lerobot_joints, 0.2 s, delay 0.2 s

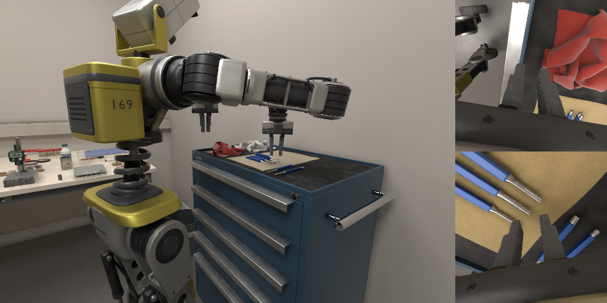R joints 78 46 -78 100 -98 95 23, 458 -206 444, 0 0 -100, 50 -87 0, 22. L joints 99 37 -91 108 -82 92 -37, 411 121 516, 0 0 -100, 95 -31 0, 16. Torso joints 485. Base. Camera -308 -557 614, 78 60 -20, 61 -79 0
{"right_j1.pos": 78.3, "right_j2.pos": 46.0, "right_j3.pos": -78.0, "right_j4.pos": 99.7, "right_j5.pos": -97.5, "right_j6.pos": 94.6, "right_j7.pos": 22.6, "right_grip.pos": 20, "left_j1.pos": 99.2, "left_j2.pos": 37.2, "left_j3.pos": -91.1, "left_j4.pos": 107.8, "left_j5.pos": -81.9, "left_j6.pos": 91.9, "left_j7.pos": -37.4, "left_grip.pos": 15, "t1.pos": 484.5, "forward.pos": 0.0, "left.pos": 0.0, "turn_left.pos": 0.0}

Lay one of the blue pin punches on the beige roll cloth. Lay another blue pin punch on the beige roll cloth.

{"right_j1.pos": 77.3, "right_j2.pos": 52.4, "right_j3.pos": -77.3, "right_j4.pos": 104.4, "right_j5.pos": -96.7, "right_j6.pos": 94.5, "right_j7.pos": 36.9, "right_grip.pos": 20, "left_j1.pos": 99.2, "left_j2.pos": 37.2, "left_j3.pos": -91.1, "left_j4.pos": 107.8, "left_j5.pos": -81.9, "left_j6.pos": 91.9, "left_j7.pos": -37.4, "left_grip.pos": 15, "t1.pos": 484.5, "forward.pos": 0.1, "left.pos": 0.1, "turn_left.pos": 0.0}
